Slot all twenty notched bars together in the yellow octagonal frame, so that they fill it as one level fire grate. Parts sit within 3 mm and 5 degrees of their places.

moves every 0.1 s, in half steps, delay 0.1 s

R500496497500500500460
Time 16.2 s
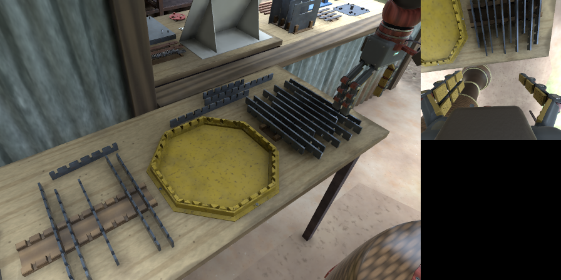C544 R599608394500600499586500550132e595464321

R487498490500500500460
R469502480500500500460
R441506466
R419508456
R405508451501498501460
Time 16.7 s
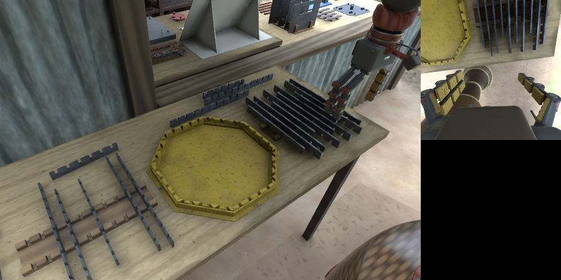C544 R589610389500600499586500550122e590463318

R401510447501498501460
R401510447499498501460
R401512447499498501460
R401512447500498503460
R401512447500498503460
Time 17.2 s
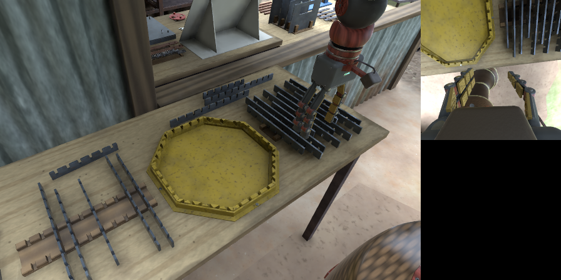C544 R563613376501600500586499552077e580462312

R401512447500498503460
R401512447499498501460
R401512447499498501460
R401510449499498504468
R402510448
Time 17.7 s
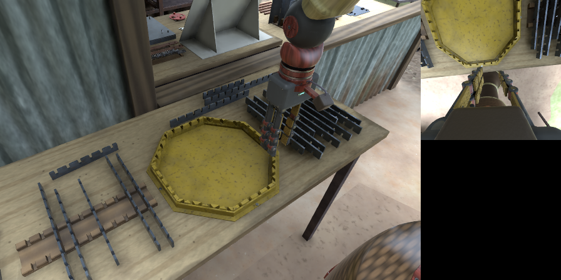C544 R538617363501600500585499553032e568463309

R404512447
R402512445499498501500
R401512447
R401510449
R402512448499498504500
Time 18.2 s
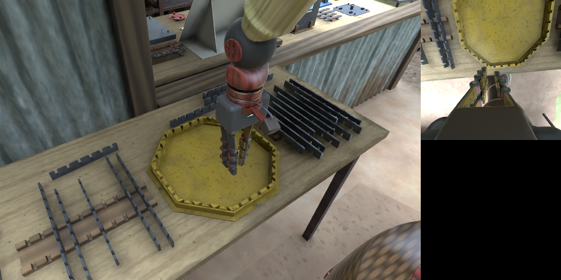C544 R512621349502600500584499554018e555466305

R404512449
R402512448499498501500
R401510449499498501500
R402510448
R402510448499498504500
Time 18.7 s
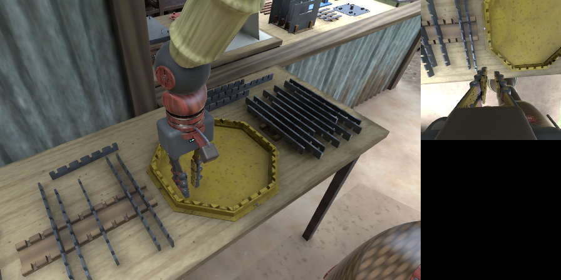C544 R487624336502600500583499555018e540471301

R404510449
R404510449499498501500
R402510448499498501500
R401512449
R401510449500498503500
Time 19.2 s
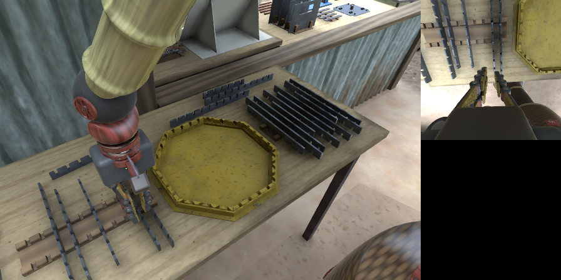C544 R461628323502600500582499557018e525479296

R404510449
R402510448500498503500
R405510448
R404510449497498503500
R404510449
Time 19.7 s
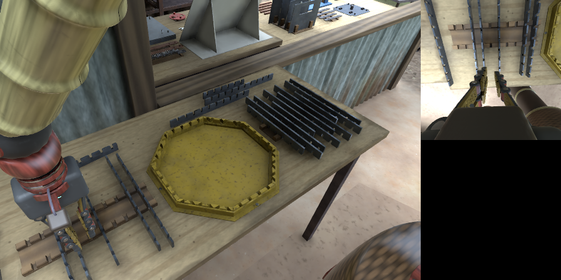C544 R436632310501600500582499558018e510490290

R404510449500498503500
R405510448
R404508447500498503500
R407510449
R409508452
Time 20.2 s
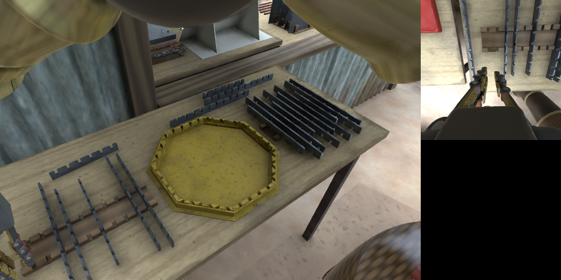C544 R411635296501600500581499559018e496505283

R426508461
R445504470
R472500483
R490496493
hold
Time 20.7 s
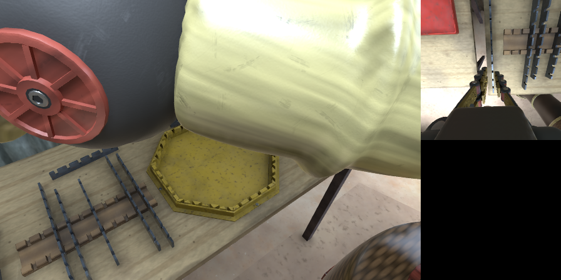C544 R398637290501600500581499559018e490515280

hold
hold
hold
hold
R506492500
hold
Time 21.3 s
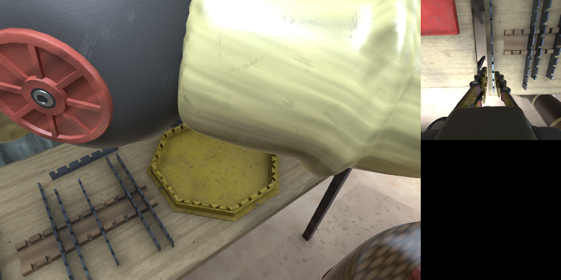C544 R398637290500600500581500559018e490515280

hold
hold
hold
R496506513
R486518528
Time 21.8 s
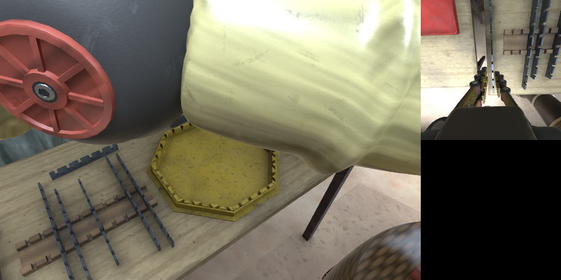C544 R398637290500600500581500559018e490516280

R476536550
R470548558
R473560552500498500500
R482564538
R493558518
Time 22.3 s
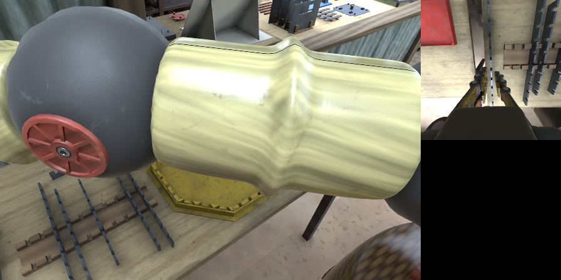C544 R390649302501600499580499559018e484535287

R500544506
R506534500
R506526500
R506516500
R503504500
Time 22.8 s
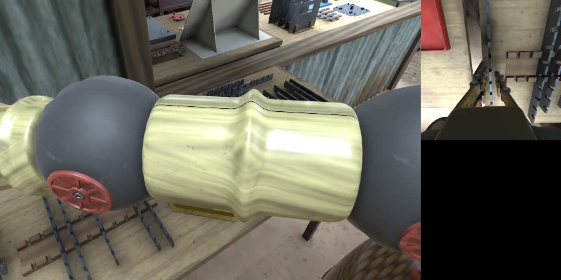C544 R390660304501600499580499560018e483543288

hold
R504494499501500501482
hold
hold
hold
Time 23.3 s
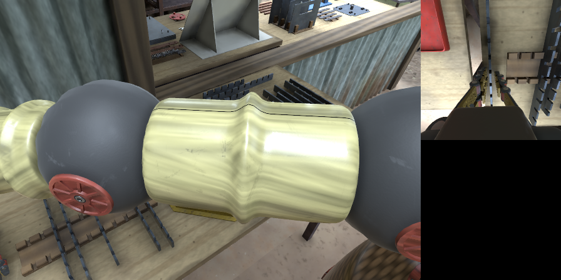C544 R390661304500600500580500560018e483543288

R504496499
hold
hold
hold
hold
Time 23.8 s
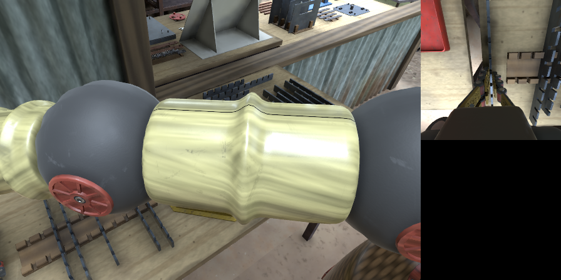C544 R389661304500600500581500559006e483543288

hold
hold
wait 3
R507494499
R508494497
hold
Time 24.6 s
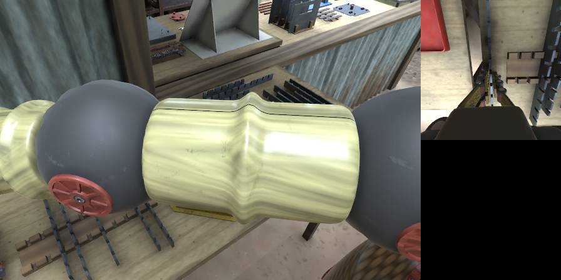C544 R390661304500600500580500559005e483542288

hold
hold
R511478506
R521460513
R538436527
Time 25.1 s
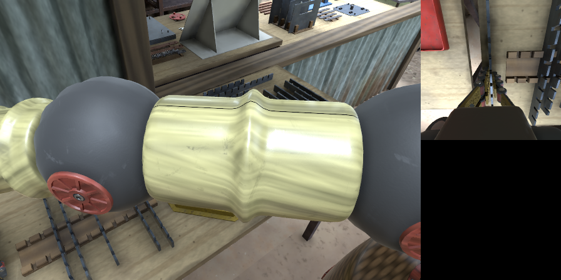C544 R391660304501600500580499560005e484538288

R557422537
R571420545499496499500
R577426551500492497500
R582444556501480499500
R585460559501470499500
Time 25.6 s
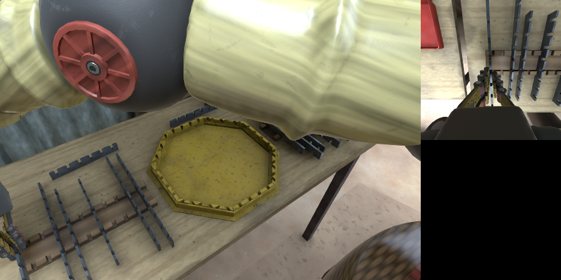C544 R406643315500600500578500563005e494513294

R589476561501464499500
R589484561501462499500
R589490561500460500500
R588490559500462500500
R589492561501462499500
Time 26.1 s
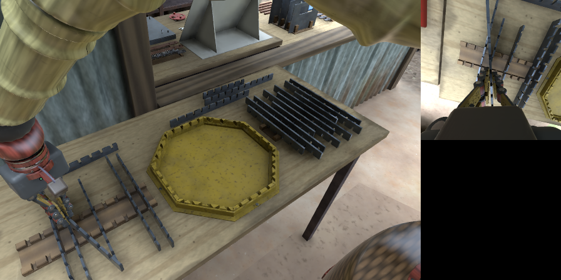C544 R428639331499600500552501585005e506500303

R589494561501462499500
R591494559501460499500
R588494559501462499500
R588492559501462499500
R589494561500462500500
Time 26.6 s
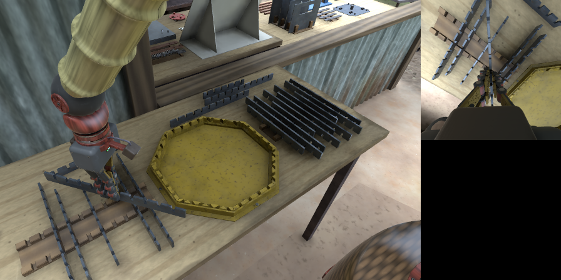C544 R450639347499600500519500598005e518493311

R589494561500460500500
R591494559501460499500
R588492559501462499500
R588494559500462500500
R588494559500462500500
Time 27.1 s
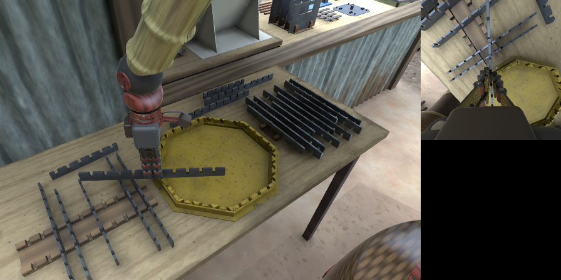C544 R472639362498600499484501599005e529489320

R589494561501460499500
R589492561501460499500
R589494561500462500500
R591496562500468500500
R592504561501474499500
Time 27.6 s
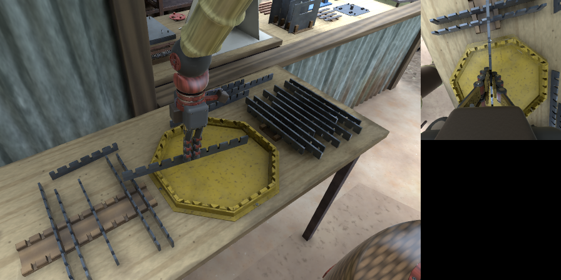C544 R495639378498600497451501587005e541488330

R585520556501482499500
R574536548
R544544530
R518540510
R503522500
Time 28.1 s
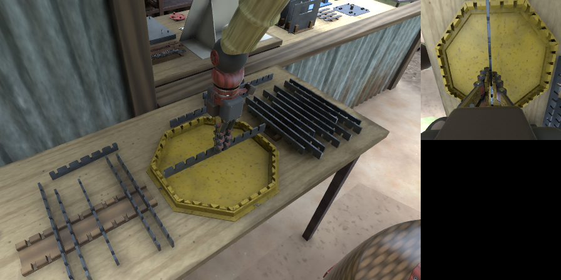C544 R512648390498600497442501581005e547494339

hold
hold
hold
hold
hold
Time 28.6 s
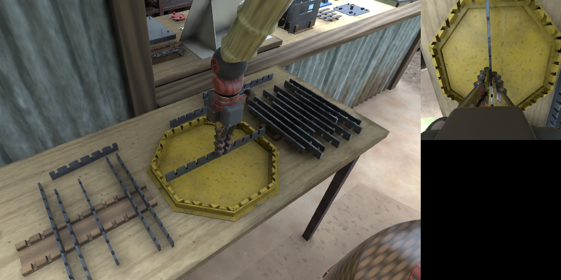C544 R512650390498600498442501581005e546495339

R500496500
R499496499
R500496500
hold
hold
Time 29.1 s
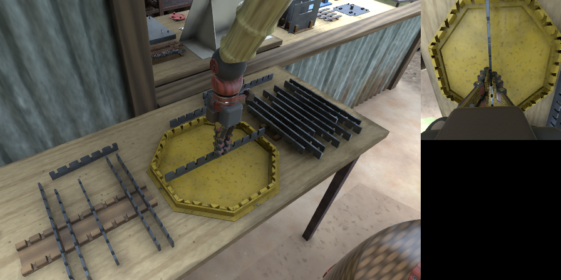C544 R511650390498600498442501581005e546495339

hold
R501498496
R501504493501500501500
R501508493
R503508497
R503506500
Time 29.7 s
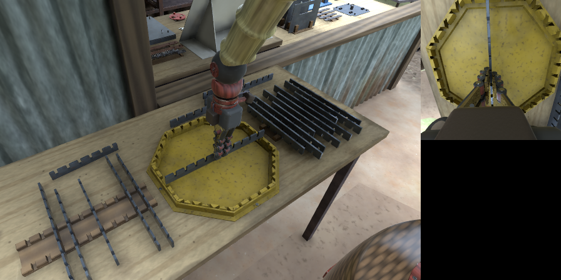C544 R511652389498600498442500581005e546497340

R503506500
R506502500
R507500501
R506502503501500499500
R504506501503500497500
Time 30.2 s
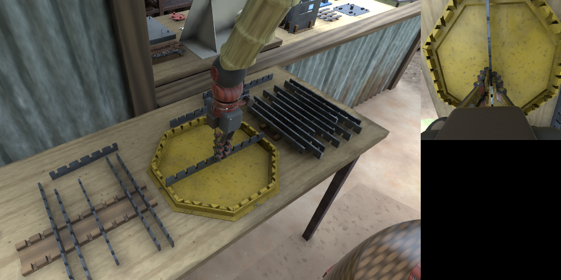C544 R511655390498600498442500581005e545498341

R503510500
R501508499501500499500
R501504499
hold
hold
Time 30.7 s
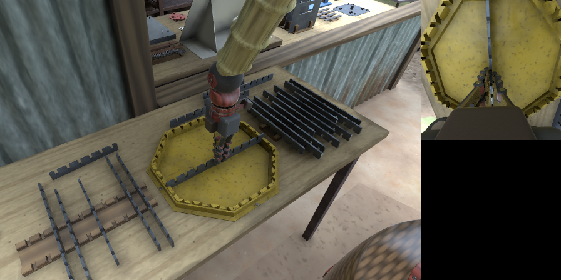C544 R511658390500600499442500581005e544500341

R504498499500500500512
hold
hold
hold
hold
R501496499
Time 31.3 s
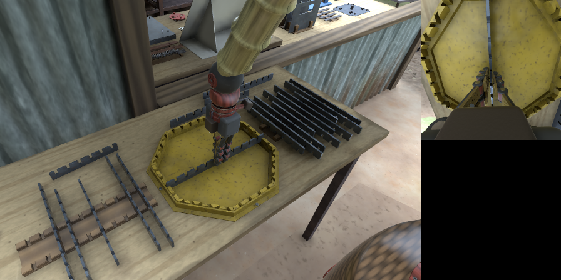C544 R511658390500600500442500581016e544500341

hold
hold
hold
hold
R503476500
R500454497
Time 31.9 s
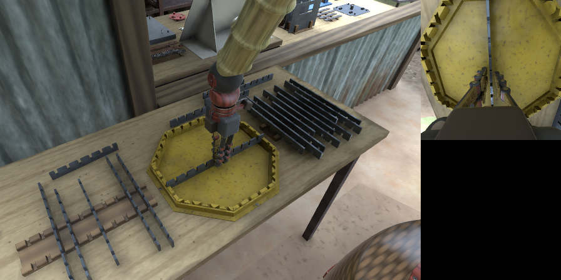C544 R511658390500600499442501581018e544499341

R486430489501506501500
R472424475500514500500
R456438465500526500500
R449460461500534500500
R445478456497538500500
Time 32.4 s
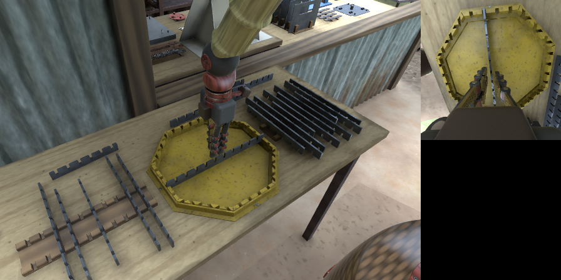C544 R504642384500600500453500588018e543489332

R442480459499538501500
R445486459499538501500
R446488458499538501500
R445490456499538501500
R442492456500538500500
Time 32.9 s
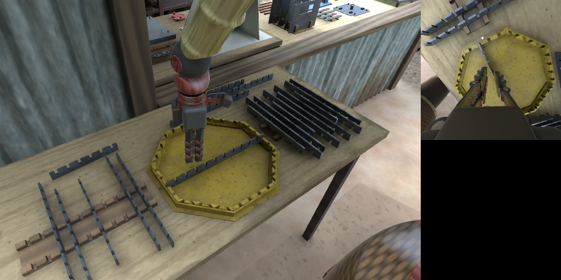C544 R489639374500600500485500599018e535488325

R445492456500538500500
R443492458499538501500
R443492458499540501500
R443492458499540501500
R445492456499538501500
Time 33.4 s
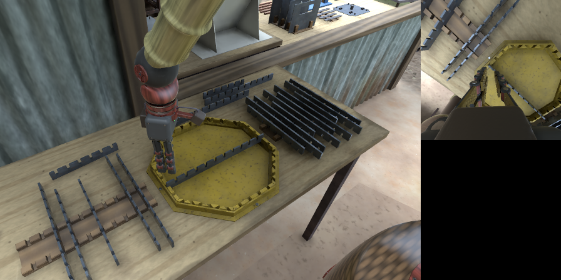C544 R474638363501600500520500598018e527489318

R445492456500538503500
R445492456501538501500
R445492456500538500500
R443492458499538501500
R443492458499538501500
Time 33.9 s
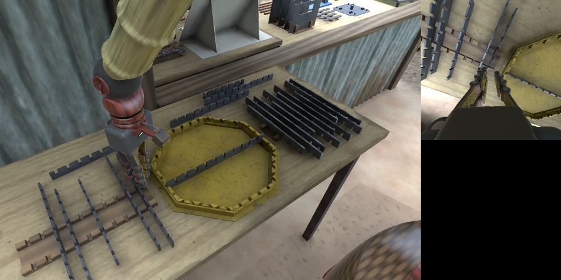C544 R459637352501600501551499586018e520491312

R445492459499538501500
R445492456499538501500
R440490455499536501500
R439490454499532501500
R448492459499520501500
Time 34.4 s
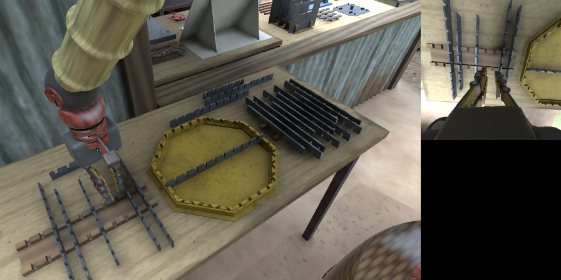C544 R443636341501600500577499564018e512495306

R463494469500510500500
R482494484
hold
R504496499500500503500
hold
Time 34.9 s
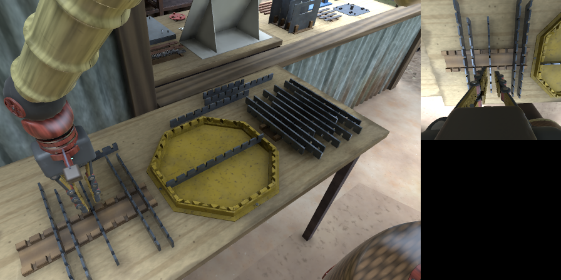C544 R436635336502600500581499559018e510497304

hold
hold
hold
R497516506
R493540513
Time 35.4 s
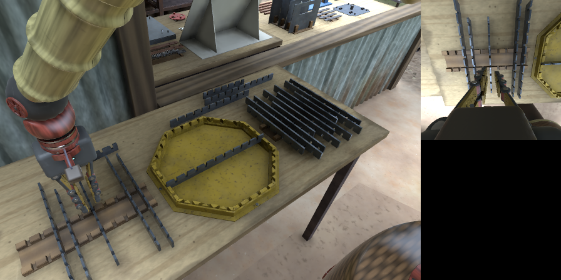C544 R436636336501600500581499558018e509497304

R489568517
R486578517500500500500
R493572510
R500556503
R504540499
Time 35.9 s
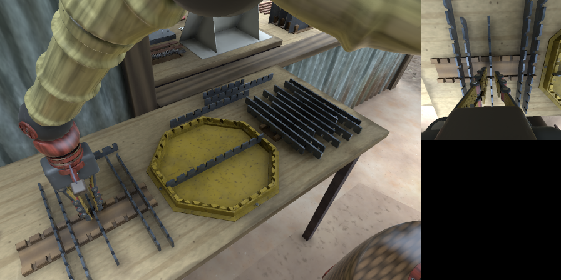C544 R433653339502600499581499559018e503512308

R507532499
R503516500
hold
hold
R503496500500500500482
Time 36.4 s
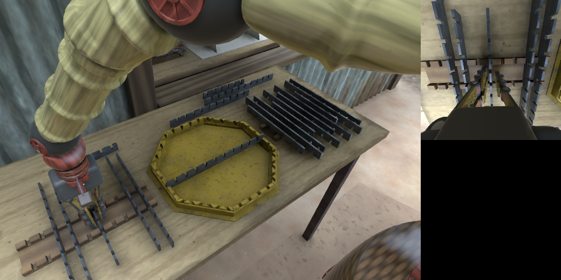C544 R433659339501600500581499559018e501515309

R504496499
hold
hold
hold
hold
hold
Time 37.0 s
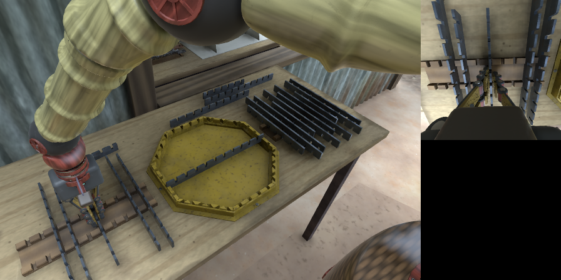C544 R433659339501600500581499558006e501515309

hold
hold
hold
hold
hold
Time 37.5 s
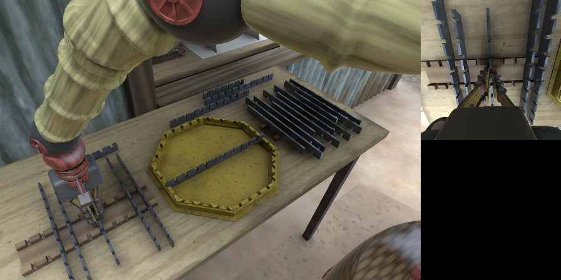C544 R433659339501600500581499558005e501515309

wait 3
R504494499
hold
hold
R504474499
R503452500
R507422507501498501500
R516408516500494500500
R530420535500484500500
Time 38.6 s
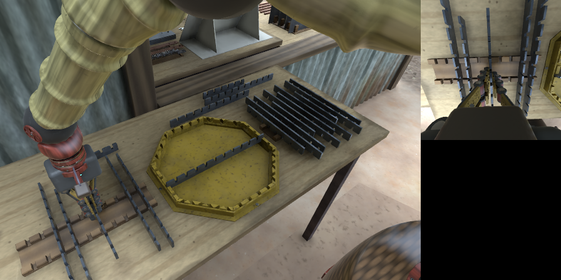C544 R434647340500600500580499560005e506506308

R543444554500472500500
R548470562500464500500
R548480562500460500500
R547488558501460499500
R547490558501460499500
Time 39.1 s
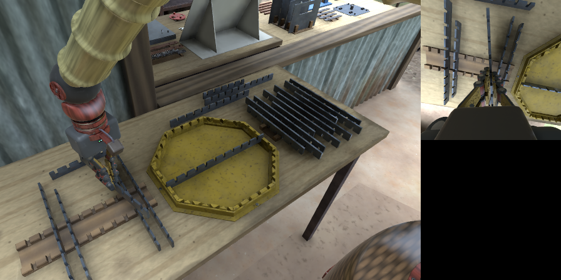C544 R445640355500600500558500581005e513499315

R548492556503462500500
R548494559501462501500
R548494559500460500500
R547492561500460500500
R547494558501460501500
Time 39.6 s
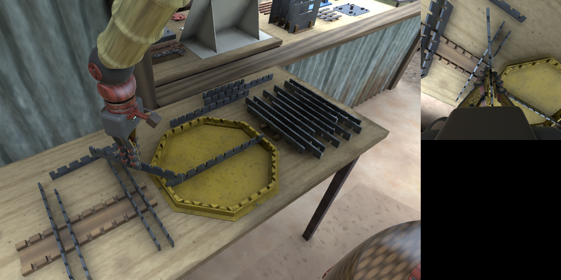C544 R456639371500600500526500597005e520499323

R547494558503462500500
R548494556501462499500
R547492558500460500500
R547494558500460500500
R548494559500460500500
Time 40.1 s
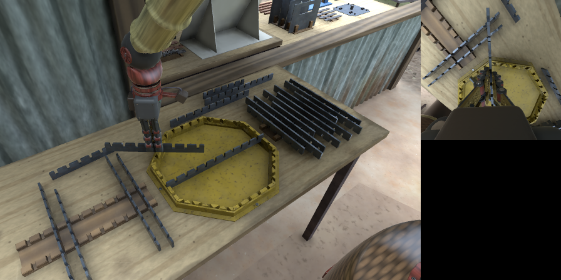C544 R468639386499600499491501600005e526499331

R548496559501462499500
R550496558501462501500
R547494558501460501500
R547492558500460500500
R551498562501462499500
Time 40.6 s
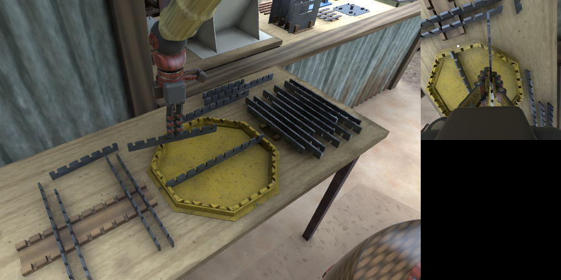C544 R479639401499600499456501590000e532501339

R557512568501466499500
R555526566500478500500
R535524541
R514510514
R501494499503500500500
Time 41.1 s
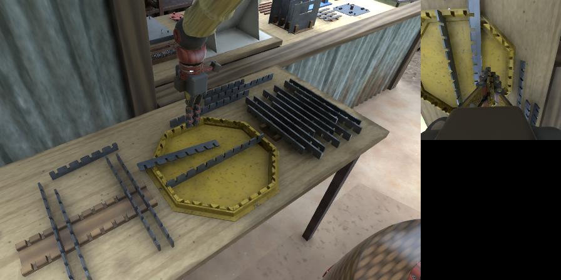C544 R489644414499600498442501582000e537507347

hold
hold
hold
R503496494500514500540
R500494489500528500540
